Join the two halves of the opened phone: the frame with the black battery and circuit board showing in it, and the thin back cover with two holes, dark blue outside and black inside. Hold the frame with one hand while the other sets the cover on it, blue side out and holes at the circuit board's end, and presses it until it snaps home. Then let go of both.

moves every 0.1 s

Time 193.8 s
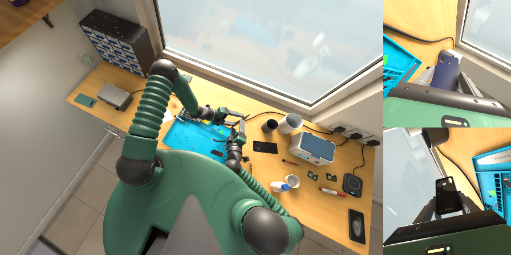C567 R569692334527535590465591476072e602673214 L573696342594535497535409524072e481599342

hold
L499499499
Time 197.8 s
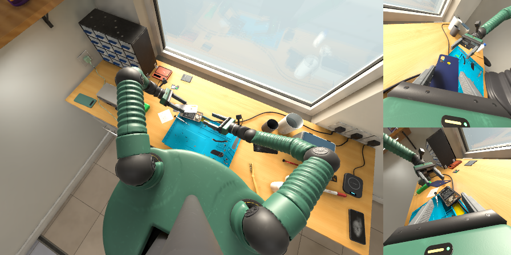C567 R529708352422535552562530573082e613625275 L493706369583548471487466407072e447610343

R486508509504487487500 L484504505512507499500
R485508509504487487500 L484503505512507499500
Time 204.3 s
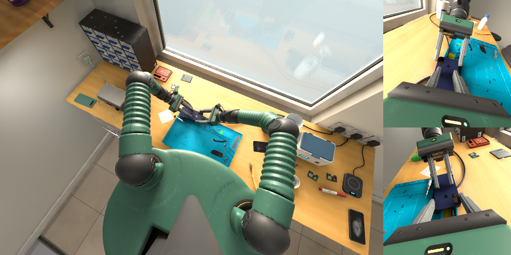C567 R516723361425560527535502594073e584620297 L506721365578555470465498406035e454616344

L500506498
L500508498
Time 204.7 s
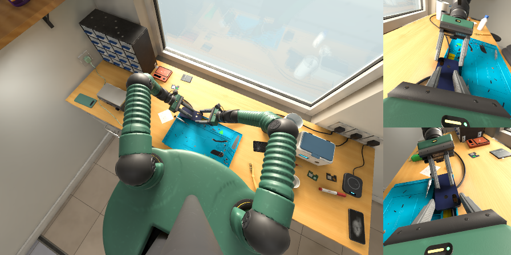C567 R516724362425560527535502594073e584621298 L506722365579554470465499406035e454618345

L499510498
hold
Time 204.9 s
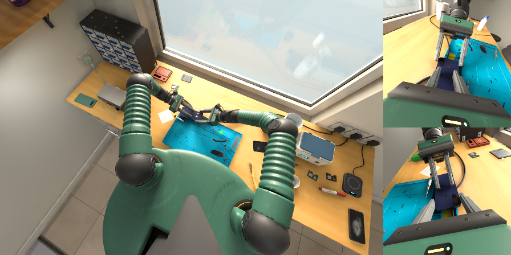C567 R516724362425560527535501594073e584621298 L506722366579553470465499406035e454619345

hold
R500499500500500500500
hold
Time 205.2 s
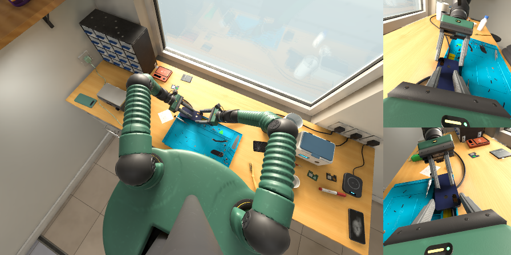C567 R516724362425560527535501594073e584621298 L506722366579553470465500406035e454619345

hold
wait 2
R500499500
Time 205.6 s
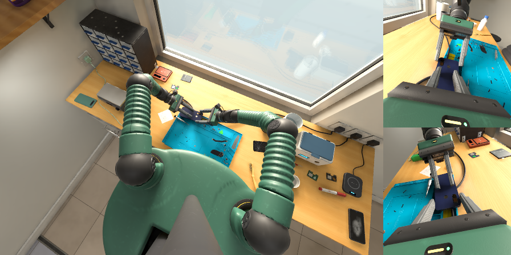C567 R516724362425560527535501594073e584621299 L506722366579553470465500406035e454619345

hold
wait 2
R500499500500500500509
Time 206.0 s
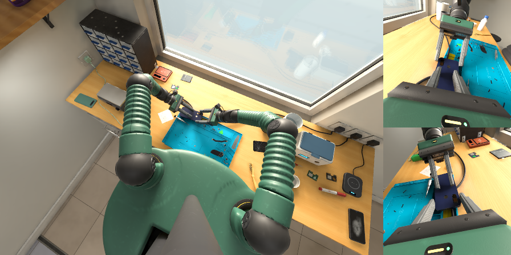C567 R516724362425560527535501594074e584621299 L506722366579553470465500406035e454619345

hold
R501500501
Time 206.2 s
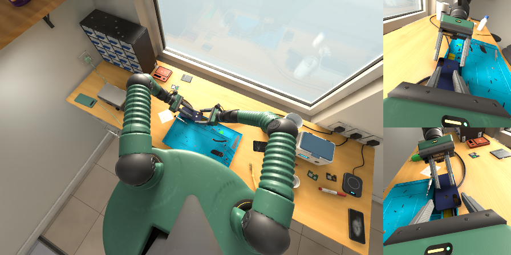C567 R516723362425560527535501594082e584621299 L506722366579553470465500406035e454619345

R501500501
hold
L499508498
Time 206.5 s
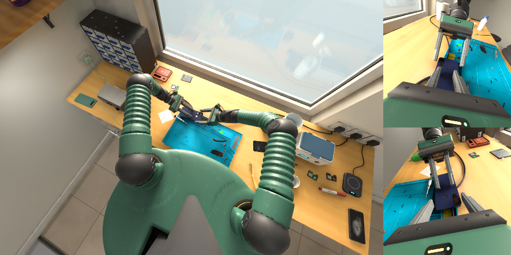C567 R516724362425560527535501594082e584621299 L506722366579553470465500406035e454619345

L499506498
L499504498
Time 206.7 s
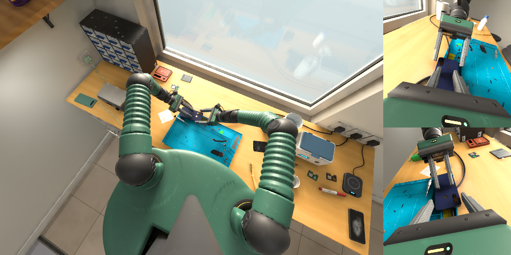C567 R516724362425560527535501594082e584621298 L506722366579554470465499406035e454618345

L500503498
L500501498
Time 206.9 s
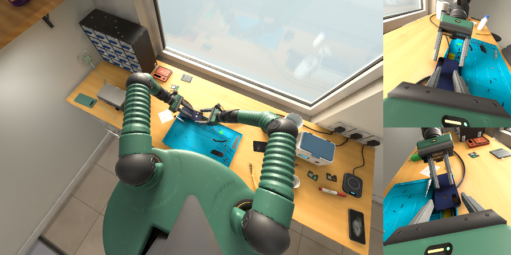C567 R516724362425560527535501594082e584621298 L506721365579554470465499406035e454618344

L500500498
L500498498
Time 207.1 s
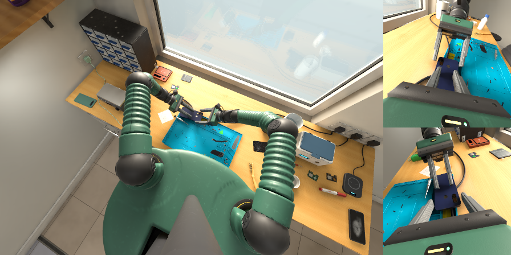C567 R516724361425560527535501594082e584621298 L506721365578555470465499406035e454617344

L500497499
L500496499
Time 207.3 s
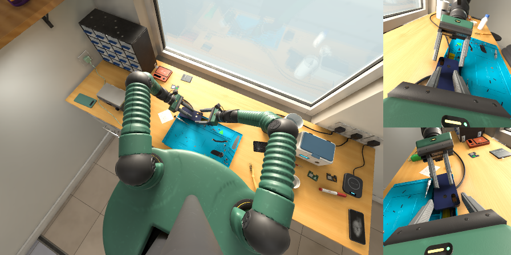C567 R516724361425560527535502594082e584621297 L505721365578555470465498406035e454616344

L500495498
hold
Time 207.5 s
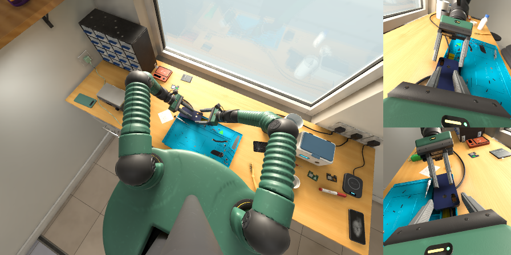C567 R516724361425560527535501594082e584621297 L505720364578555470465498406035e454615344

hold
hold
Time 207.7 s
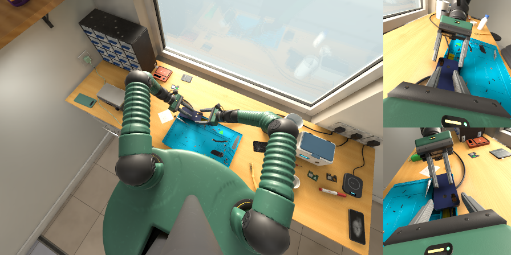C567 R516724361425560527535501594082e584621297 L505720364578555470465498406035e454615344

hold
R502490498 L498490500500500500540
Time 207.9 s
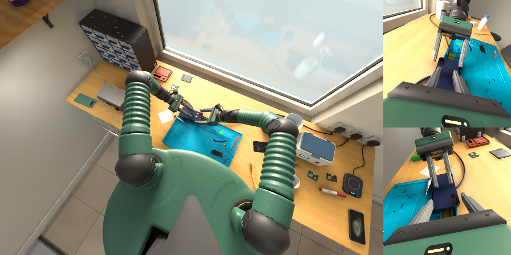C567 R516724361425560527535502594082e584621297 L505720364578555470465498406038e454615344

R505481496 L494481501500500500540
R512472494 L485472504500500500537
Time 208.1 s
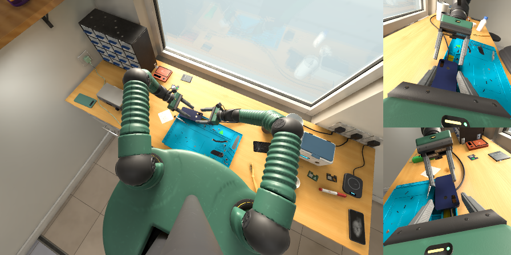C567 R517719360425560528535501594082e586617297 L504716365578555470465498406067e453612344

R518467491 L477467507
R526463489 L470465510
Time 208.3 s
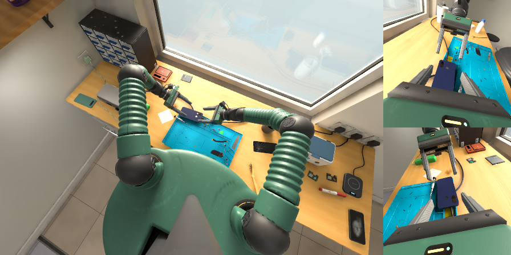C567 R520714359425560528536501593082e589611295 L500710367578555470465498406082e451607343

R531463487 L468467511
R529468488500499501500 L471472510
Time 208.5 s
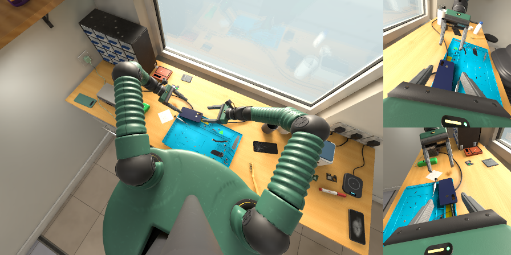C567 R528705356425560528536501593082e593603292 L491702370578556470465498406082e448603342

R522476490 L478479507
R512487494 L488488503
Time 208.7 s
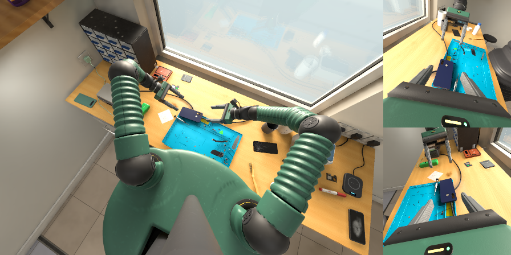C567 R532701355425560528535501593082e596598290 L487699371578556470465498406082e446601342

hold
R500498499
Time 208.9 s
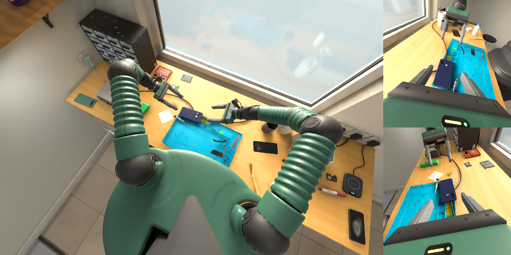C567 R532700355425560527535501594082e596597289 L487698371578555470465498406082e446601342

hold
hold
